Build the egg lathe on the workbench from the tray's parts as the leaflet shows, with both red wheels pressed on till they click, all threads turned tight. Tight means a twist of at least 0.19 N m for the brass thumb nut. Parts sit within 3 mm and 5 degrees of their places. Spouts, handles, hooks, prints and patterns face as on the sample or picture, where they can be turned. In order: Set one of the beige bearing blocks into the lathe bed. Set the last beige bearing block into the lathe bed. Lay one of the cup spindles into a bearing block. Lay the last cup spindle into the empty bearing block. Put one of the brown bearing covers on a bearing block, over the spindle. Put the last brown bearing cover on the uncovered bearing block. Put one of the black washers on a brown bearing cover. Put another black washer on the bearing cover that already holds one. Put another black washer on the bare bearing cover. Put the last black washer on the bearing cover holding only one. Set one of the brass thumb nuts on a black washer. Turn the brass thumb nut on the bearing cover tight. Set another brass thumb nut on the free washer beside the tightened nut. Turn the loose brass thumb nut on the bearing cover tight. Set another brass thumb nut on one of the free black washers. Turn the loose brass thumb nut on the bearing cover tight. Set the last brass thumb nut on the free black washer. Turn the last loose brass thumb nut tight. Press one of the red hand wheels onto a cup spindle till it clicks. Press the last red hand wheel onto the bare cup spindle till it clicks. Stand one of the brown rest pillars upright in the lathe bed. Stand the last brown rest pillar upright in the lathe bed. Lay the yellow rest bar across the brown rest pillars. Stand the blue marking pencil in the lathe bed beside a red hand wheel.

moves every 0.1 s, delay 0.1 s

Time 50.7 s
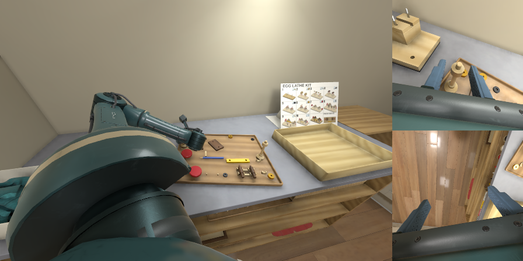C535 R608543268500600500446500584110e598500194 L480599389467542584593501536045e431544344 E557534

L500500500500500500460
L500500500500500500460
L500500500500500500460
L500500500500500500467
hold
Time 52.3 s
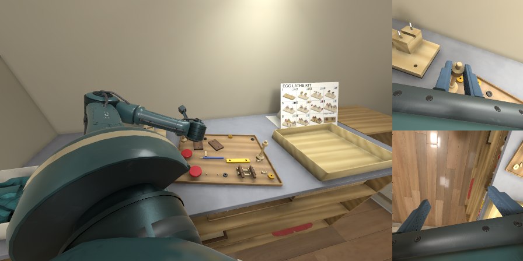C535 R608543268500600500446500584110e598500194 L481589389467543584593501536022e428542341 E557534

hold
L500489500
L497476501
L484469507500499497500
L470470514500499494500e466497471
L459477519500498486500
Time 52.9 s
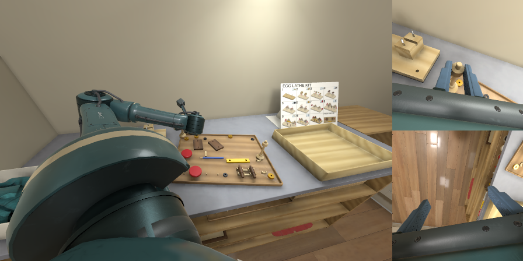C535 R608543268500600500446500584110e598500194 L478581390467543584593500536022e423541338 E557534

L453484521500497477500
L450489522500496472500
L450491521499495470500e469511449
L450494519497494469500e478516456
L449497516496494470500e485516463
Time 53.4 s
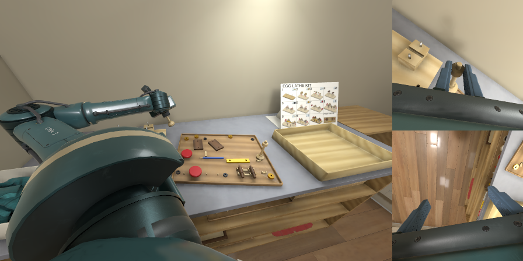C534 R608543268500600500446500584110e598501195 L454572401482555582583464543022e403542313 E557534

L448500512495493471500e490514470
L447503508494492471500e493515475
L447508503492491471500e496515481
L447512499491490472500e498515486
L449515495490490473500e500515492
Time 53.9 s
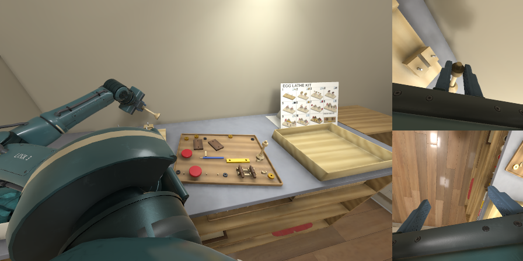C535 R608543268500600500446500584110e598500194 L426573407504567574546433558022e398551297 E557534

L450517492489489474500
L451519489487489474500
L450521487486489475500
L450524486488491480500
L450528487491493486500
